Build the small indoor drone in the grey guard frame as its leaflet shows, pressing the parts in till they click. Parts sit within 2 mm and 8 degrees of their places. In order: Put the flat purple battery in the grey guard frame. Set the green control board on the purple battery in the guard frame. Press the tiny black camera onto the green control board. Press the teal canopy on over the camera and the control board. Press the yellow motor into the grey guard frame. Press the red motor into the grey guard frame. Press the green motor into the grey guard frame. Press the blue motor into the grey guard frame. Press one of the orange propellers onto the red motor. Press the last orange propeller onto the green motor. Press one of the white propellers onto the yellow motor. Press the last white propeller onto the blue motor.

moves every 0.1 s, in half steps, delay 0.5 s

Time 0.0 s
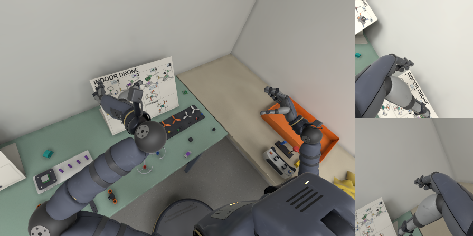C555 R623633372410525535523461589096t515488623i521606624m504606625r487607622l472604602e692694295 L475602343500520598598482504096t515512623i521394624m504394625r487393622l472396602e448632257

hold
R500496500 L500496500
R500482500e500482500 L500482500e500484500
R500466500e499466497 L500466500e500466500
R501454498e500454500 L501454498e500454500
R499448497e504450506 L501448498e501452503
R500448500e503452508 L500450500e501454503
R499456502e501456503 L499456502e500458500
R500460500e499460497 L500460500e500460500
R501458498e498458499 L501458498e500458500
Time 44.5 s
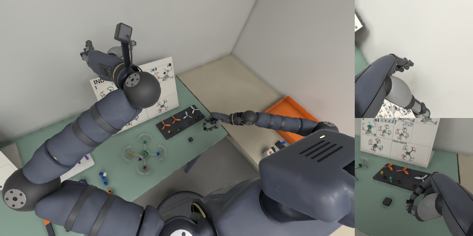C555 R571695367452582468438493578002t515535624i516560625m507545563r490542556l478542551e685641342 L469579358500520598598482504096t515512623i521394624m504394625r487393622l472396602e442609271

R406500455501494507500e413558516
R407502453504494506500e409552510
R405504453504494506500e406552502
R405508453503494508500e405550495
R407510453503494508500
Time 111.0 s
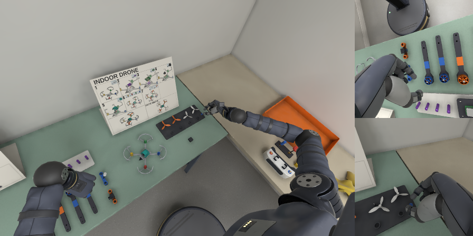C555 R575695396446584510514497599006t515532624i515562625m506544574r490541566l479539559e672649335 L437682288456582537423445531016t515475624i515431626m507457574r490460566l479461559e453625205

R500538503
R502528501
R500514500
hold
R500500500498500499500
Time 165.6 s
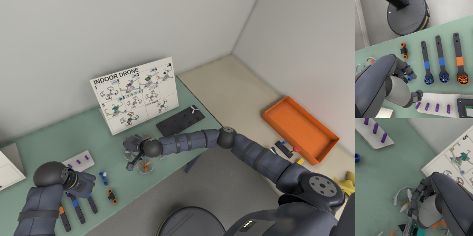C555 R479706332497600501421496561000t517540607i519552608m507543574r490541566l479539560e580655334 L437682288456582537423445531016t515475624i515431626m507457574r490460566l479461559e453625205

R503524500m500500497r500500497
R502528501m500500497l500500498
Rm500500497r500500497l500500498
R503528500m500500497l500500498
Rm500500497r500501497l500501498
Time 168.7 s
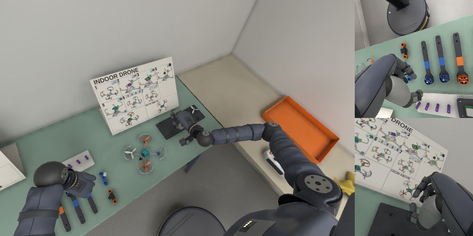C555 R529691375458582538466446577004t517533607i518561608m506543574r490540566l478539559e636657347 L437682288456582537423445531016t515475624i515431626m507457574r490460566l479461559e453625205

R553516555475516476500
R546520547477514475500
R535520535480510478500
R520520522483508480500
R508516509489506485500
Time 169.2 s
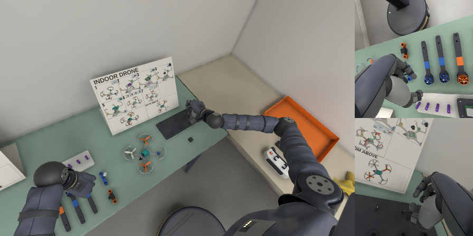C555 R549694394475593526474468591004t517533607i518561608m506543574r490540566l478539559e647647348 L437682288456582537423445531016t515475624i515431626m507457574r490460566l479461559e453625205

hold
R500502500
R500500500
hold
R503504505
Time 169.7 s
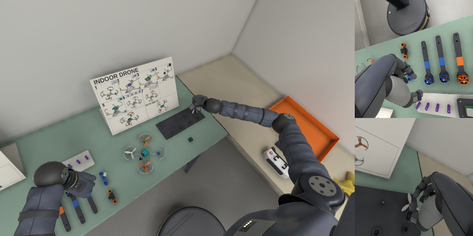C555 R559699403497600509480491597004t517533607i518561608m506543574r490540566l478539559e644643350 L437682288456582537423445531016t515475624i515431626m507457574r490460566l479461559e453625205

R508510512
R513520519
R513528519
R510532513
R505528507
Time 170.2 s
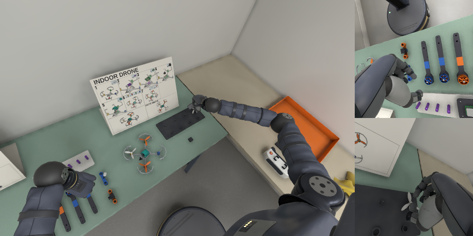C555 R560700403498600508480491598004t517533607i518561608m506543574r490540566l478539559e642643351 L437682288456582537423445531016t515475624i515431626m507457574r490460566l479461559e453625205

R499518502
hold
R501502498
hold
hold
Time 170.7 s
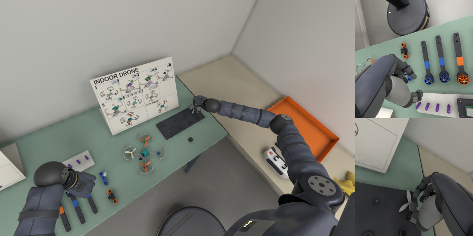C555 R562706407498600508480492598004t517533607i518561608m506543574r490540566l478539559e643645350 L437682288456582537423445531016t515475624i515431626m507457574r490460566l479461559e453625205

Rt500505500i500494500
hold
Ri501494500
Rt500497500i501494499
Rt500498499i500498499
Rt501501498i501497498m500500498r500500498l501500499
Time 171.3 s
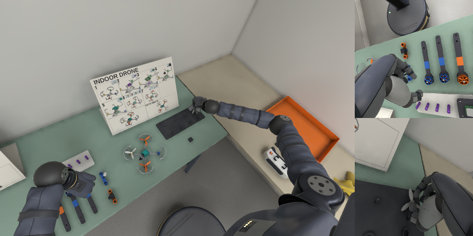C555 R562708407498600509480491598004t517533607i518561608m506543574r490540566l478539559e642646350 L437682288456582537423445531016t515475624i515431626m507457574r490460566l479461559e453625205

Rm500500497r500500497l501500497
Rt501504498i501497498m500500497
Rt500503499m500500497r500500497
Rt500504499i500496498m500500497r500500497l500500498
R500500500m500500497l500500498
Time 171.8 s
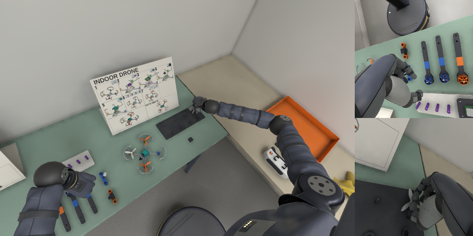C555 R562708407498600509480491598000t517534607i519554608m506543574r490540566l478539559e642646350 L437682288456582537423445531016t515475624i515431626m507457574r490460566l479461559e453625205

Rm500500497r500500497l501501498
Rm500500497l501501498
R500492500m500500497r500501497l500501498
R500476500502498501500
R498464496508496506500t501505498i501495498m500500497l500500498e520480501
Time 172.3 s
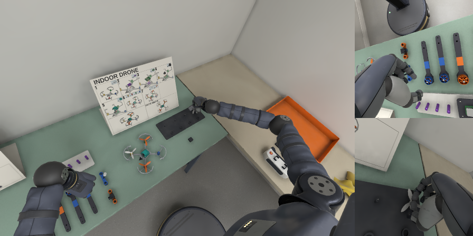C555 R562708407498600509480491598000t518536606i519553607m506543570r490540561l479540556e642646350 L437682288456582537423445531016t515475624i515431626m507457574r490460566l479461559e453625205

R495460485518492516500e532486496
R486462470524490521500m500501498r499501499l500501499
R476468454526486522500
R467472443527484521500
R461478435526484519500m500501499r500501499l500501499
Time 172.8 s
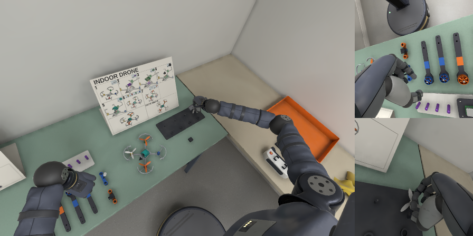C555 R562706407498600509479491597000t518536606i519553608m506543566r490541558l479541553e643645350 L437682288456582537423445531016t515475624i515431626m507457574r490460566l479461559e453625205

R453484426525482516500
R447486418527480515500
R443490412523478509500e480528496
R440494413517480504500e467524501
R438496413511480499500e459526502
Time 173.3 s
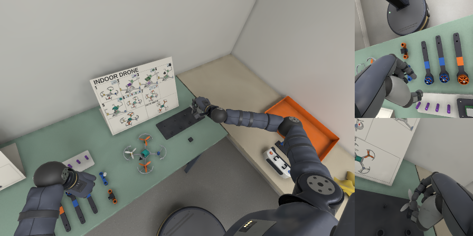C555 R555695397477592531472464589000t518536606i519553608m506544563r490542557l478542551e653646347 L437682288456582537423445531016t515475624i515431626m507457574r490460566l479461559e453625205

R439500411506480492500e452524504
R439502414500478487500e442516506
R438504416493478484500e435508508
R440508420487480478500e430504509
R444510424482480474500e427498509
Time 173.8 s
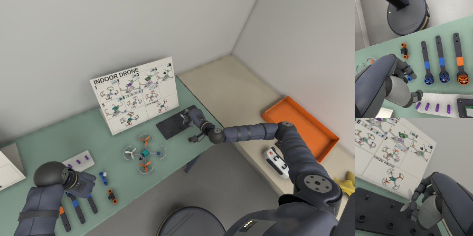C555 R540692375462582542461444574000t518536606i519553608m506545562r490542556l478542551e646654346 L437682288456582537423445531016t515475624i515431626m507457574r490460566l479461559e453625205

R449512433480482475500e431492507
R454516443477482475500e435488505
R461522451475484476500e442488503
R466528460475486476500
R474526472477488481500
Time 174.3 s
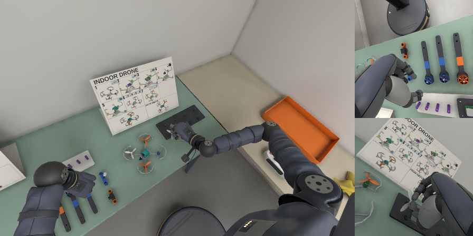C555 R524693351468589531440455566000t518536606i519553608m506545562r490542556l478542551e629656348 L437682288456582537423445531016t515475624i515431626m507457574r490460566l479461559e453625205

R486522486479492485500
R494516495487496491500
R500508500495498496500
hold
hold
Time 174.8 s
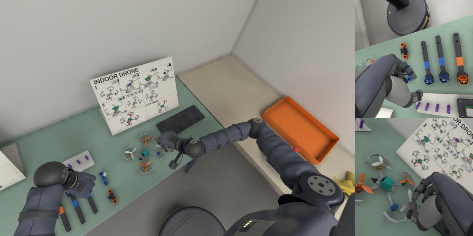C555 R514699338485598510424482563000t518536606i519553608m506545562r490542556l478542551e615654348 L437682288456582537423445531016t515475624i515431626m507457574r490460566l479461559e453625205

R500498500500500500500
hold
hold
R500508500499496502500
R502514501496494505500
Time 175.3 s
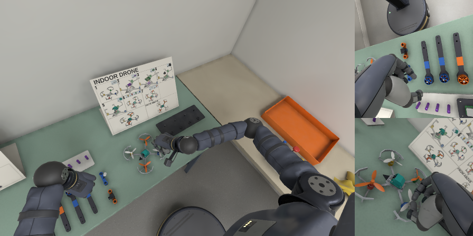C555 R512703335493600499421495561000t518536606i519553608m506545562r490542556l478542551e612654348 L437682288456582537423445531016t515475624i515431626m507457574r490460566l479461559e453625205

R502514501497494503500
R500508500
R498504499
R500504500
R500504500
R500504500
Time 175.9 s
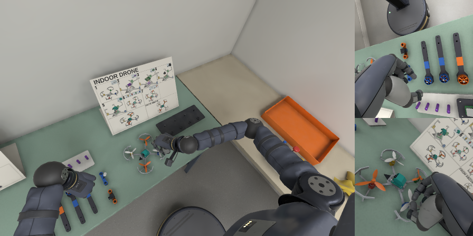C555 R512704335492600498419495559000t518536606i519553608m506545562r490542556l478542551e613654348 L437682288456582537423445531016t515475624i515431626m507457574r490460566l479461559e453625205

R500506500
R500504500
hold
hold
Rt500502499i501498499
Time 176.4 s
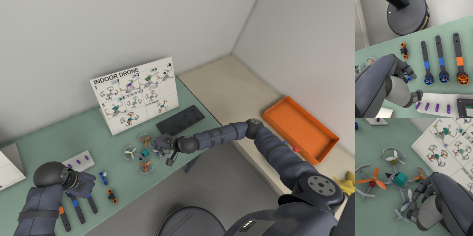C555 R512705335491600497419494558000t518536606i519553608m506545562r490542556l478542551e614655348 L437682288456582537423445531016t515475624i515431626m507457574r490460566l479461559e453625205

Rt500500499i500499500
Rt500498500i500502500
Rt500497500i499503500
Rt500496500i499505500
Rt500498500i499507500m500499505r500500503l500498503
